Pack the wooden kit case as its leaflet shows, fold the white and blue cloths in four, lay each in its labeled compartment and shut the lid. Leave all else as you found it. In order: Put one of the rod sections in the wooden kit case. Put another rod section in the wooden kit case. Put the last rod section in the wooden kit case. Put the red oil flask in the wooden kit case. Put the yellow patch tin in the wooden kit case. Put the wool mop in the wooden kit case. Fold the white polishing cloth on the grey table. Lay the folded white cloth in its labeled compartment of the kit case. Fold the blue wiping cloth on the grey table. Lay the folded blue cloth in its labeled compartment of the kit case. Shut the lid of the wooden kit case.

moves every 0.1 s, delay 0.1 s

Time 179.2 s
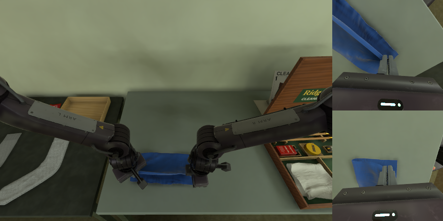C545 R529666315500599516503516401002e589553302 L468666318501599516418510443003e412546305 E500546

R501508492 L494507495502499500500e497506499
L496503497
L497501499
hold
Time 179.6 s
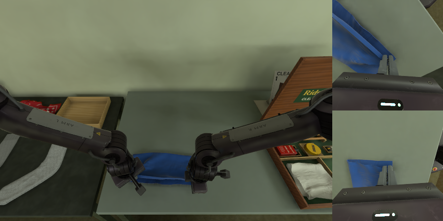C545 R529668313501598518502518402002e588555302 L467667317502598517419512443003e411547304 E500546

hold
hold
R500499499 L500499499500500500500
hold
hold
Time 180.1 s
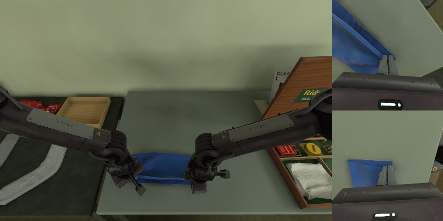C545 R528668313501598518502518402002e588555302 L467667317503598517419512443003e410547304 E500546

hold
R500499499 L500499499500500500500
hold
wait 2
R500499499 L500499499500500500500
